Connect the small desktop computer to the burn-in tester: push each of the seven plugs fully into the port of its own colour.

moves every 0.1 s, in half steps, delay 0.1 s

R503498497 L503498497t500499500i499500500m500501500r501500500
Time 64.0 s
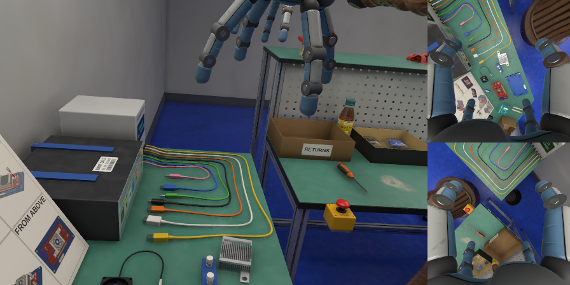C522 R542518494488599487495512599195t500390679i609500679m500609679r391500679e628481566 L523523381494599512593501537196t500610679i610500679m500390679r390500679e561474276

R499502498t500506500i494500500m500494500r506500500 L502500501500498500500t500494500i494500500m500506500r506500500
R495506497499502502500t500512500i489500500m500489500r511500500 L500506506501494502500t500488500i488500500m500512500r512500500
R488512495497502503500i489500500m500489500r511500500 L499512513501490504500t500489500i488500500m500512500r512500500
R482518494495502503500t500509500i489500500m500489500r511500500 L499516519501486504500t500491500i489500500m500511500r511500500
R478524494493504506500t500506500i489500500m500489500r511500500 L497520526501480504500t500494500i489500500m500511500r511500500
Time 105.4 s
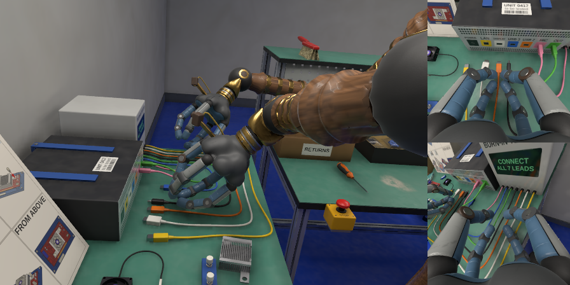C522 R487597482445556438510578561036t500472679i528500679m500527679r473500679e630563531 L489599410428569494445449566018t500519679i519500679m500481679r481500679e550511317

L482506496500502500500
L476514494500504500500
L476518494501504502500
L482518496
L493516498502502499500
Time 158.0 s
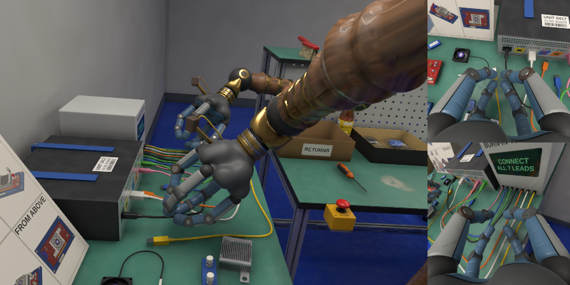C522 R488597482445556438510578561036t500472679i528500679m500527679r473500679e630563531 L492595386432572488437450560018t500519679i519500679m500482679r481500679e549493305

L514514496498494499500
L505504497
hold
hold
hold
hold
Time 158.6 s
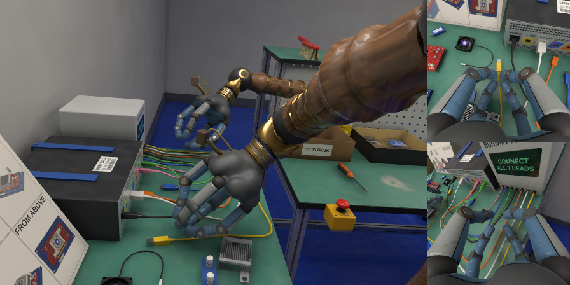C522 R487597482445556438510578561036t500472679i528500679m500527679r473500679e630563531 L494599385433573485434452558018t500519679i519500679m500482679r481500679e549495306

L493502498
L482506494
L475514492502498499500
L473520491
L480520493
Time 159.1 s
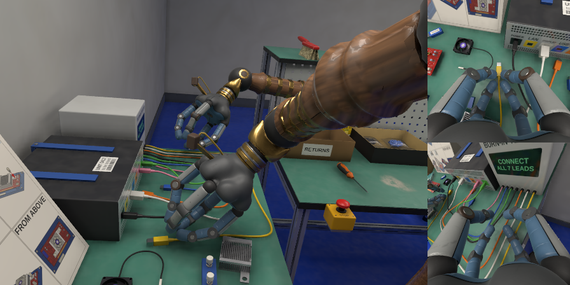C522 R487597482445556438510578561036t500472679i528500679m500527679r473500679e630563531 L489602384434573484433452556018t500519679i519500679m500482679r481500679e549497306

L491516496
hold
L504500499
hold
hold
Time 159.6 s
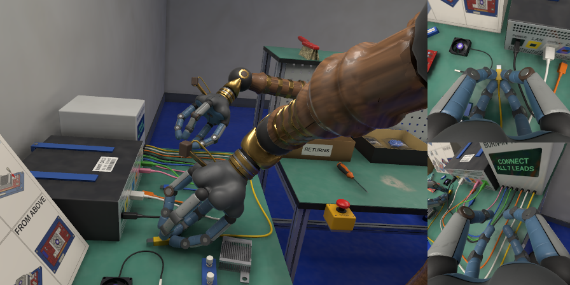C522 R488597482445556438510578561036t500472679i528500679m500527679r473500679e630563531 L488604383434573484433452557018t500519679i519500679m500482679r481500679e549499306

L501504498
L501508498t500497500i497500500m500503500r503500500
L502510499t500495500i495500500m500505500r506500500
L502508499i495500500
L501506498t500499500i498500499m499502499r502499499
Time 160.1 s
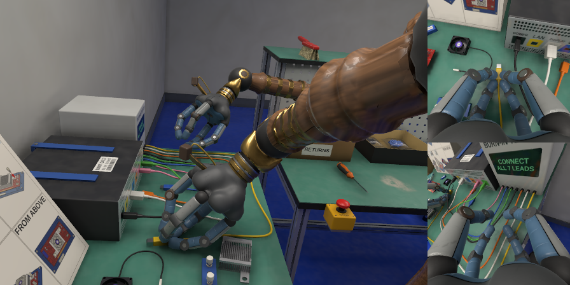C522 R488597482445556438510578561036t500472679i528500679m500527679r473500679e630563531 L488606384434573484433452557010t500515679i515500679m502486679r486501679e549500307

Lt500497498i494500497m498505497r505499497
hold
Lt500497499
Lm498504499
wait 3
L501498498
hold
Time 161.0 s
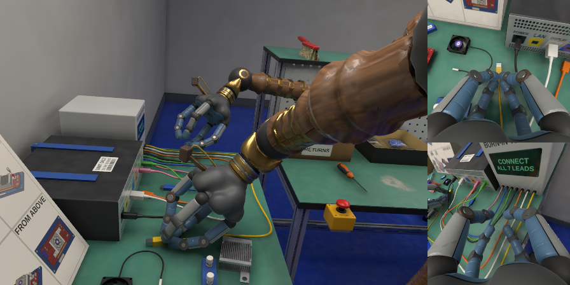C522 R488597482445556438510578561036t500472679i528500679m500527679r473500679e630563531 L488607383434573484433452557006t500513678i512500678m502488678r487502678e550500307

L499496498
hold
L502496499
L504494499
hold
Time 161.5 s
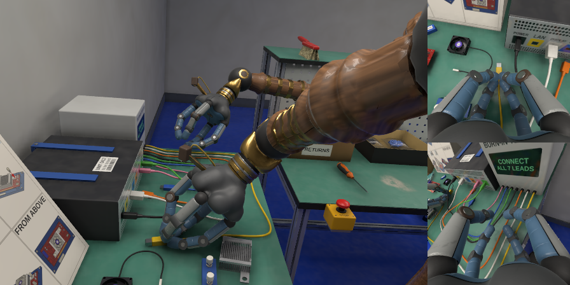C522 R487597482445556438510578561036t500472679i528500679m500527679r473500679e630563531 L488606383434573484433452557006t500513678i512500677m502487678r487502678e549500307

L501494498
L501492498
L502492499
L502494499
hold
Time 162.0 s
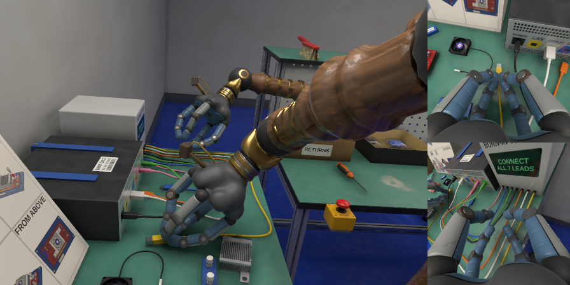C522 R487597482445556438510578561036t500472679i528500679m500527679r473500679e630563531 L488605383434573484433452557006t500513678i512500678m502487679r487502678e549499306

hold
L502496499
L504492499
L504490499
L503490497
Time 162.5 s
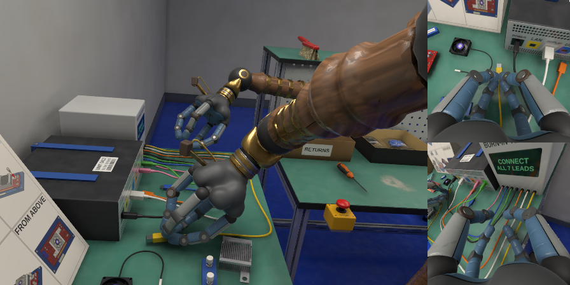C522 R487597482445556438510578561036t500472679i528500679m500527679r473500679e630563531 L488603384434573484433452557006t500513678i512500678m502487679r487502678e549498306

L503492497
hold
hold
hold
L504488499499500502500
L504478499499502504500
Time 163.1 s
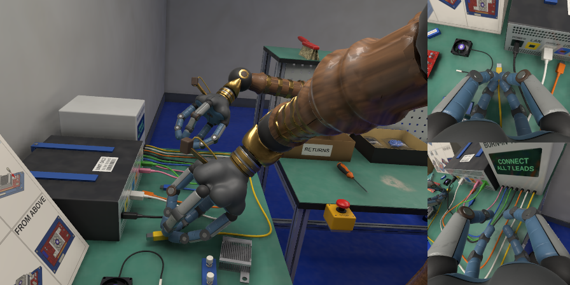C522 R487597482445556438510578561036t500472679i528500679m500527679r473500679e630563531 L488602383433573484434451557006t500513678i512500678m502487679r487502678e549497306

L503464503499502511500
L502456508496502518500
L496462524496506518500
L488478539497508513500
L483490546498508507500
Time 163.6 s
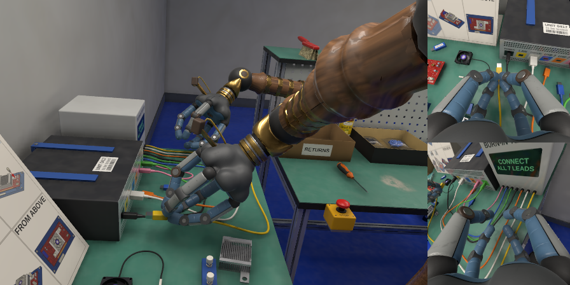C522 R488597482445556438510578561036t500472679i528500679m500527679r473500679e630563531 L486593389424564486443445561006t500513678i512500678m502487679r487502678e548495309

L483498546499508502500e491500544
L478504543500510500500
L474510534501512496500
L472516518502512491500
L473516501503510489500
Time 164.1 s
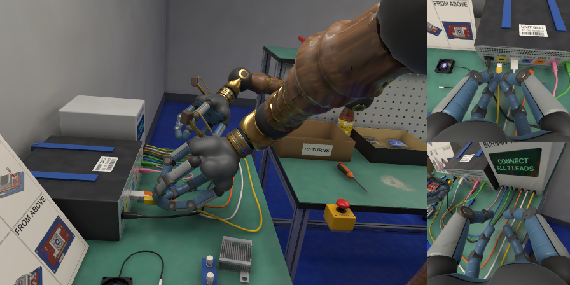C522 R487597482445556438510578561036t500472679i528500679m500527679r473500679e630563531 L479595399425566492447447566006t500513678i512500678m502487679r487502678e547495317

L480510495502506491500
L491504496
L498500499
L502498499502500499500
hold
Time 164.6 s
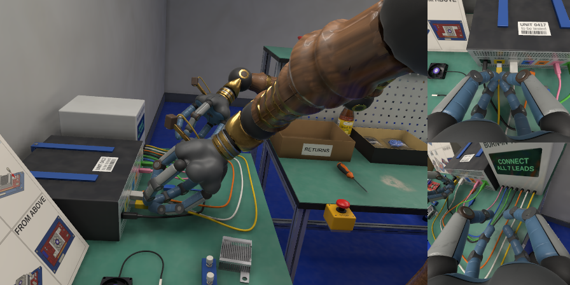C522 R487597482445556438510578561036t500472679i528500679m500527679r473500679e630563531 L476597399427569495447449567006t500513678i512500678m502487679r487502678e547495315

hold
hold
hold
L501498498
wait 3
L501498498499500496500
L499498498500500494500
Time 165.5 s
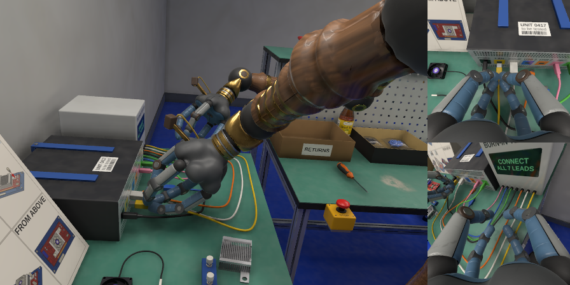C522 R487597482445556438510578561036t500472679i528500679m500527679r473500679e630563531 L476597399428570495446449567006t500513678i512500678m502487679r487502678e547494315

L498498499501500496500
hold
L499498498
L498498499
L498498499
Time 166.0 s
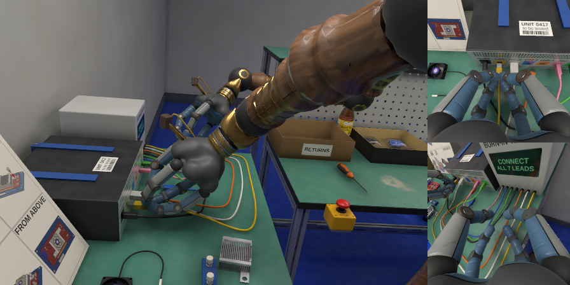C522 R487597482445556438510578561036t500472679i528500679m500527679r473500679e630563531 L475597399430571495445450567006t500513678i512500678m502487679r487502678e547494315

L499498498
L498498499501500502500
L498496499499500504500
L498498499499502504500
L495498497500500506500
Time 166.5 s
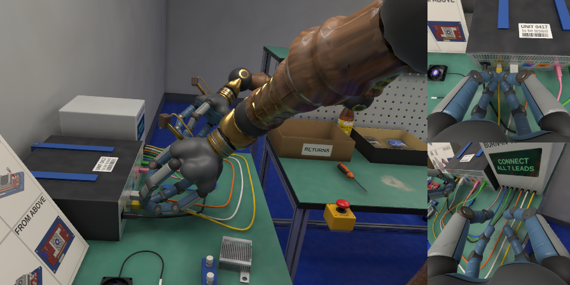C522 R487597482445556438510578561036t500472679i528500679m500527679r473500679e630563531 L474597399428570495446450568007t500513678i512500678m501487679r487502678e547494316

L493498496500500506500
L493496496502500506500
L491496496502500506500
L491498496500500506500r505499498
L491496496500500506500
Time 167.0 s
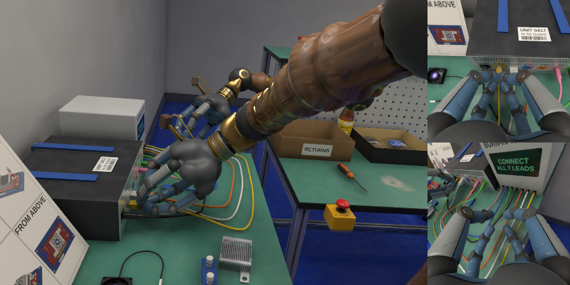C522 R488597482445556438510578561036t500472679i528500679m500527679r473500679e630563531 L472597399425566495449447568007t500513678i512500678m501486679r486500679e547496316

L488496495500500508500
L486496495500498508500
L484496494500498508500
L482494494m500506497
L480494493498500507500
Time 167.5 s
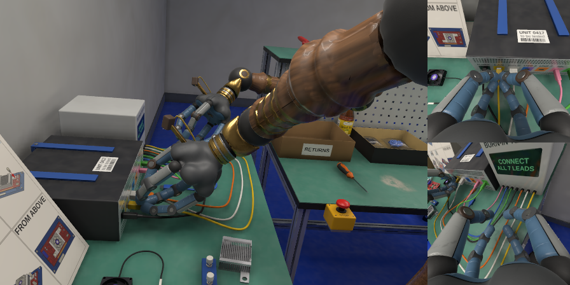C522 R488597482445556438510578561036t500472679i528500679m500527679r473500679e630563531 L472597399423563495451445567009t500512678i512500677m499484680r484498680e547497316

L477496492
L481498493
hold
L481496493502498506500
hold
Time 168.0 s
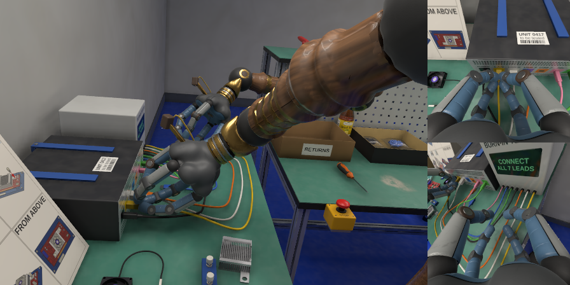C522 R488597482445556438510578561036t500472679i528500679m500527679r473500679e630563531 L471597399422563495451445568009t500512678i512500677m500484680r484498680e547497316

hold
L488498495e497498513
L495500495e499502511
L499500498
L504498499
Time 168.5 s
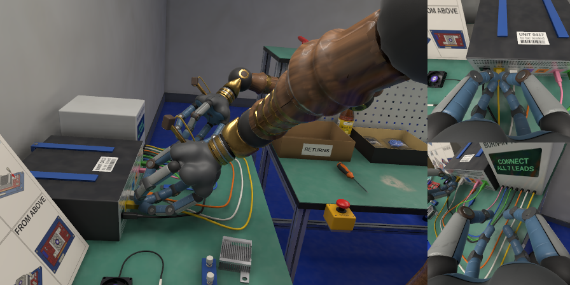C522 R487597482445556438510578561036t500472679i528500679m500527679r473500679e630563531 L471597399422562495452444567008t500512678i512500677m501485679r485500679e547497317

Lt500501500i500501500m499504498r504500498
Lt500504501i504500501m499499499r499500499
Lt500506501i507500501m499496500r496500500
L501498498i506500501m499495500r495500500
hold
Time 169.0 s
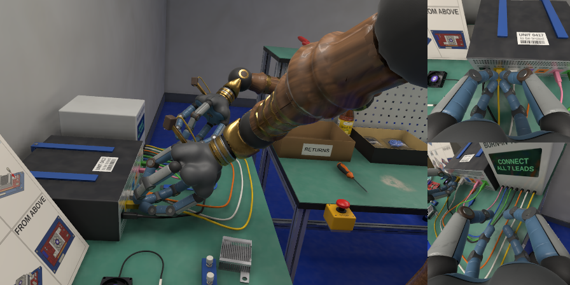C522 R487597482445556438510578561036t500472679i528500679m500527679r473500679e630563531 L471597399421561495452444567015t500518679i517500678m501483678r483500679e547497317

L504498499m499496500
L506490498
L510482499m499497501
L516478498
L520478497m500500501
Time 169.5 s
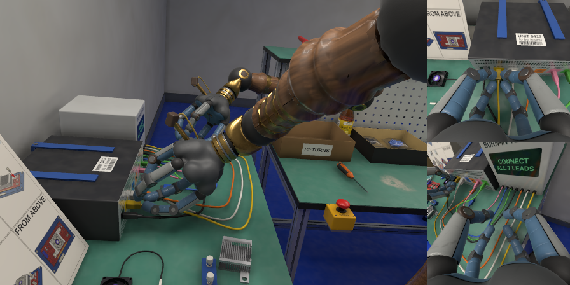C522 R487597482445556438510578561036t500472679i528500679m500527679r473500679e630563531 L473594399421561495452444567020t500519679i518500679m500479679r481500679e547495316

L514486498m500502500
hold
hold
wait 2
L506498513499506498500
L509498527499512496500
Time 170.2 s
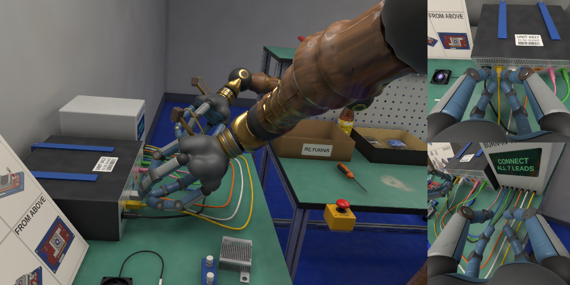C522 R487597482445556438510578561036t500472679i528500679m500527679r473500679e630563531 L475592399421561495453444568018t500519679i518500679m500481679r481500679e547494316

L513496540500518494500
L515498550500522492500e496484516
L515498554500524492500e495482520
L515500554500524492500
L514504546500522492500
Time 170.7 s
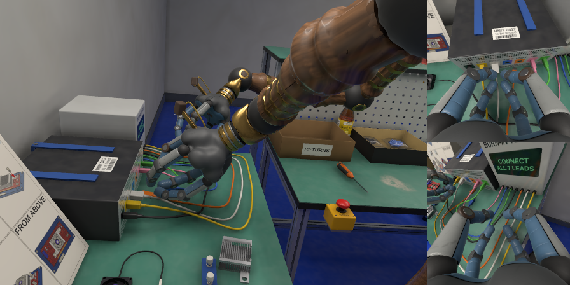C522 R487597482445556438510578561036t500472679i528500679m500527679r473500679e630563531 L478593413425566509463447576018t500519679i518500679m500481679r481500679e546491320

L511508534500518494500
L508508521501510496500
L505504509501504498500
L503500503
L502498499500502500500
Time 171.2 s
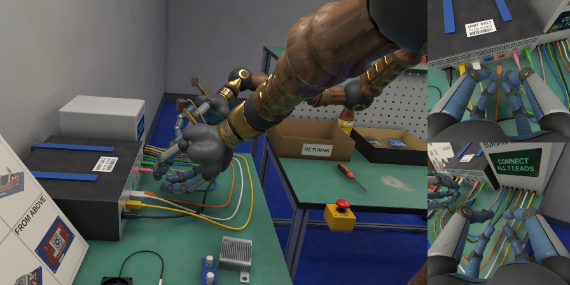C522 R487597482445556438510578561036t500472679i528500679m500527679r473500679e630563531 L479595420430569517469449580018t500519679i518500679m500481679r481500679e545491321

hold
hold
hold
L494508502
L486518504
L479528506
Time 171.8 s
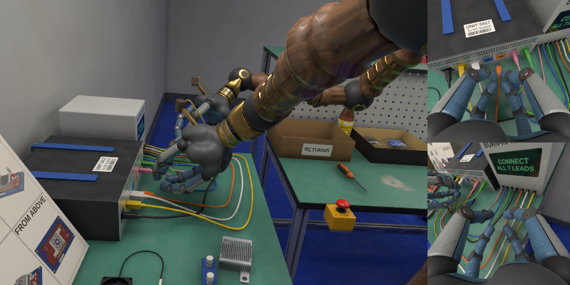C522 R488597482445556438510578561036t500472679i528500679m500527679r473500679e630563531 L478596421430569517469449581018t500519679i518500679m500481679r481500679e546492322

L474532505500502500500e501522520
L482530503e501518518
L492522500
hold
L501498498
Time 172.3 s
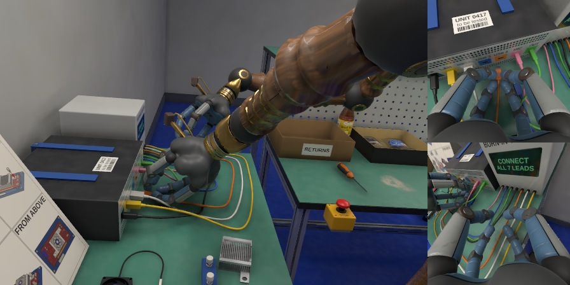C522 R487597482445556438510578561036t500472679i528500679m500527679r473500679e630564531 L473604422431570518470449581018t500519679i518500679m500481679r481500679e546497326

L501498498m501500500
hold
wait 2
L501502498
L501508498t500497500i497500500m500503500r503500500
L502512499t500495500i495500500m500505500r505500500
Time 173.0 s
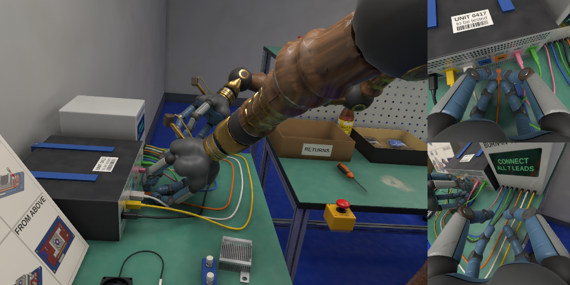C522 R487597482445556438510578561036t500472679i528500679m500527679r473500679e630563531 L473605422430570518470449581018t500519679i518500679m501482679r481500679e546498326

L502512499t500495500m499505500r505500500
L501510498t500498500i498500500m499502500
L501506498t500497498i495500497m498504498r504498498
Lt500496498i495500497m498504498
hold
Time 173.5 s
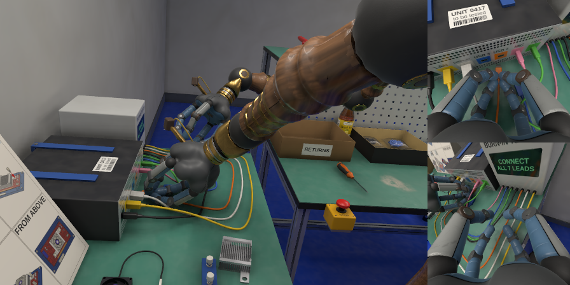C522 R488597482445556438510578561036t500472679i528500679m500527679r473500679e630563531 L473607422430570518470449581006t500513678i513501678m502488678r488502678e546499326

hold
L501500498
L501498498
L501498498
L501496498r503498499
hold
L501494498
hold
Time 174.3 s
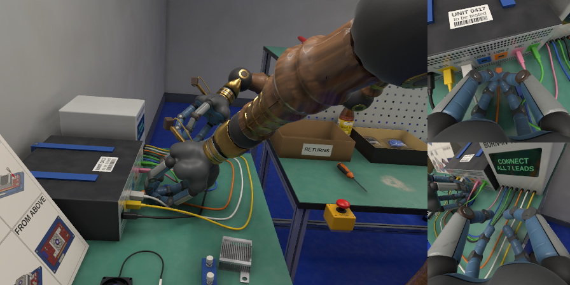C522 R487597482445556438510578561036t500472679i528500679m500527679r473500679e630563531 L473606422431570518470449581006t500512678i513501678m501488678r487501678e546499326

L502494499
L502492499
L504490499
L505490497
L509488495
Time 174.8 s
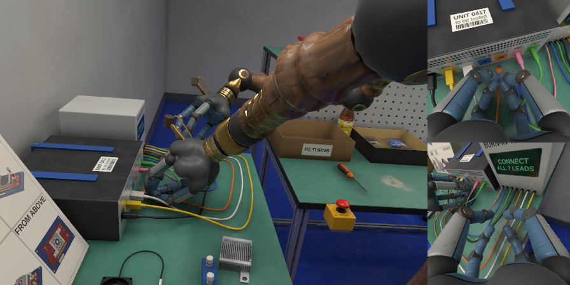C522 R487597482445556438510578561036t500472679i528500679m500527679r473500679e630563531 L473605422430570518470449581005t500512678i513500678m501488678r487501678e546498325

L512488497
L512490497
L508494498
L506496498
hold
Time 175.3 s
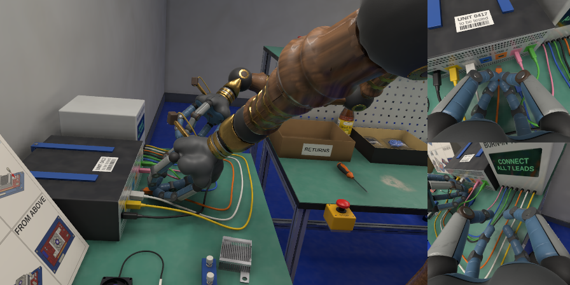C522 R487597482445556438510578561036t500472679i528500679m500527679r473500679e630563531 L475603422430570518470449581005t500512678i513500678m501488678r487501678e546496324

hold
hold
L502496501500496500500
L503492505500490500500
L505490511501482502500e498506540
L504488515501476502500
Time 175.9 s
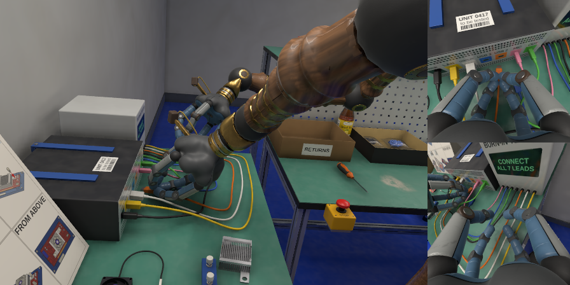C522 R487597482445556438510578561036t500472679i528500679m500527679r473500679e630563531 L476602422430570514466449579005t500512678i513500678m501488678r487501678e546497328

L505486517500474500500
L505486517500474500500
L502486516499474502500
L500486515499474502500
L497488511500478500500
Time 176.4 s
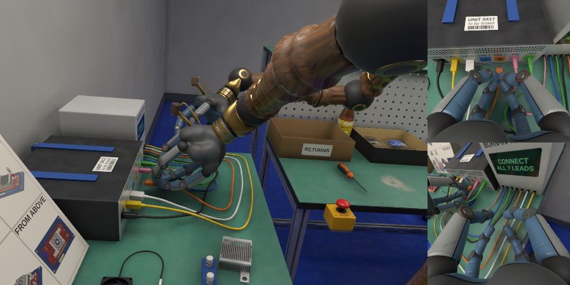C522 R487597482445556438510578561036t500472679i528500679m500527679r473500679e630563531 L476599427428569497448449568005t500512678i513500678m501488678r487501678e546499341

L495488505500482500500
L494492500
L495496495
L497496495501498502500
hold
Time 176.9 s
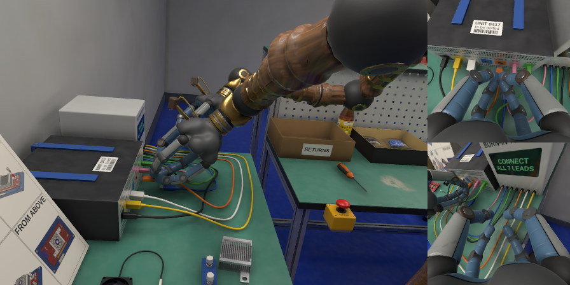C522 R487597482445556438510578561036t500472679i528500679m500527679r473500679e630563531 L474597427428569489441449563005t500512678i513500678m501488678r487501678e546500345

L502498499500500500500
hold
hold
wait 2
L501498498500508500500
L501498498500512500500
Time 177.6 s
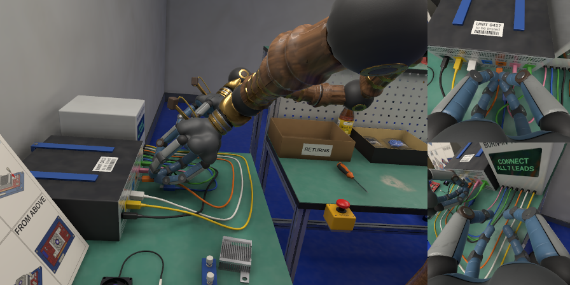C522 R487597482445556438510578561036t500472679i528500679m500527679r473500679e630563531 L474597428428569491442449564005t500512678i513500678m501488678r487501678e546500344

L499496496501508502500
hold
L499498498
L498498499
hold
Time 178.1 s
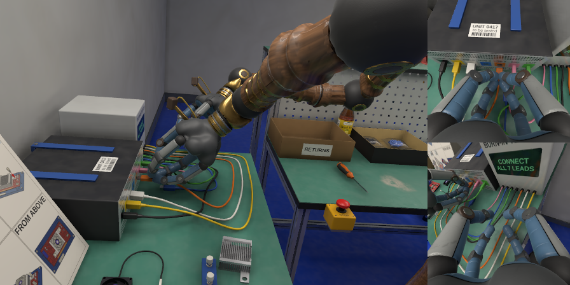C522 R487597482445556438510578561036t500472679i528500679m500527679r473500679e630563531 L473597427427568493445448566005t500512678i513500678m501488678r487501678e546499342

L499498498
L498498499499500504500
L498496499
L495496497500500506500
L495496495500500508500
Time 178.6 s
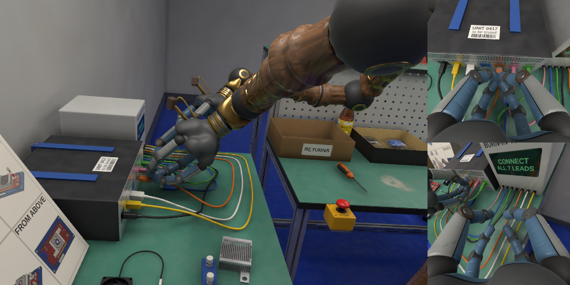C522 R488597482445556438510578561036t500472679i528500679m500527679r473500679e630563531 L472597428426567493446448566005t500512678i513500678m501488678r487500678e546500343

L493496496500500506500
L491496496500500506500
L488496495500500508500
L488496495500500508500i497500499
L486496493500500508500
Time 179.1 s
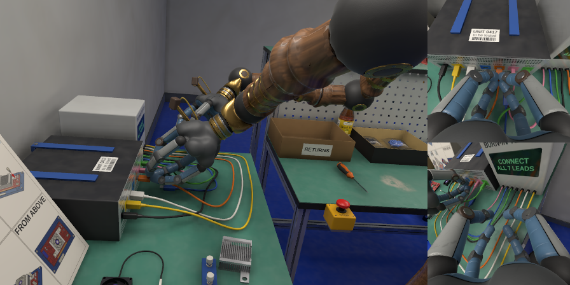C522 R488597482445556438510578561036t500472679i528500679m500527679r473500679e630563531 L471596428422562493450445567006t500511678i512500678m500486679r486499679e546500343

L484498494498498509500
L481498493498498509500
L484498494500500508500
L483496492
L481496493
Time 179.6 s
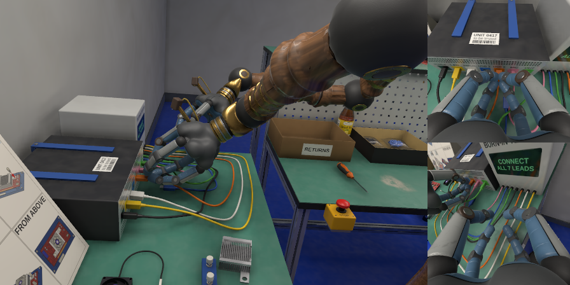C522 R488597482445556438510578561036t500472679i528500679m500527679r473500679e630563531 L470596427420559493452443567006t500511678i512500678m500486679r485498679e546501344

L480498493
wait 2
L488498493
L495498495
L499500498e501500510
L504500499
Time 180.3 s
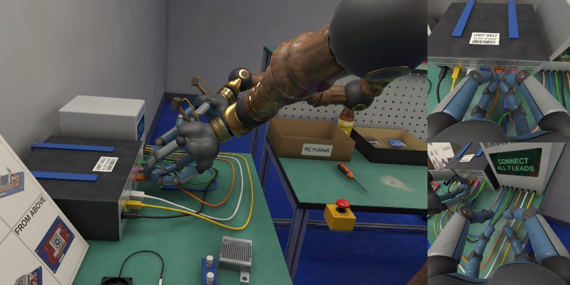C522 R487597482445556438510578561036t500472679i528500679m500527679r473500679e630563531 L470596427419559493452443567006t500511678i512500678m500487678r486499679e546501345

L504498499t500501500i500500499m500502499r502501499
Lt500505501i504500501m499497500r498501500
Lt500507501i506500501m499495500r495500500
Lm499495501
Lm500496501
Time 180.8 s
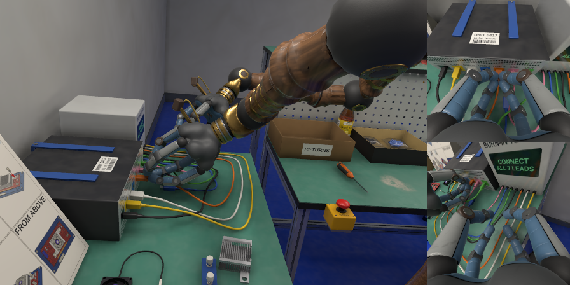C522 R487597482445556438510578561036t500472679i528500679m500527679r473500679e630563531 L471596428419558493453442567013t500517679i516500678m500484678r484500678e546501345

L504496499i502500500r497500501
L506490498r497500501
L510482497
L516478498
L518478499r500500501
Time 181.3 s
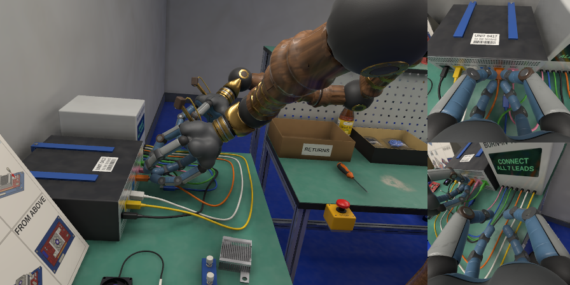C522 R487597482445556438510578561036t500472679i528500679m500527679r473500679e630563531 L472594428419558493453442567018t500519679i519500679m500482679r480500679e546499344

L512486499r501500500
L506494498
hold
hold
L511496495499506498500
L525496491500512494500
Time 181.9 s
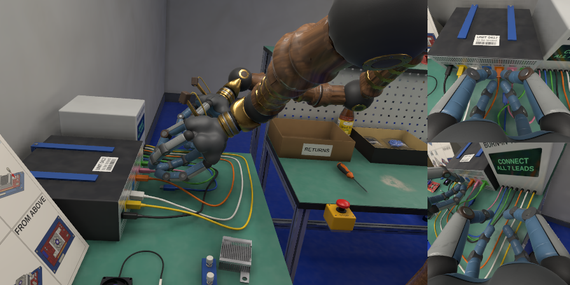C522 R487597482445556438510578561036t500472679i528500679m500527679r473500679e630563531 L474592428419558493453442567018t500519679i519500679m500481679r481500679e546498342

L536496488502518491500
L542496487499524490500
L544496486499526488500
L544498488499526488500
L541498489499522490500e500472461
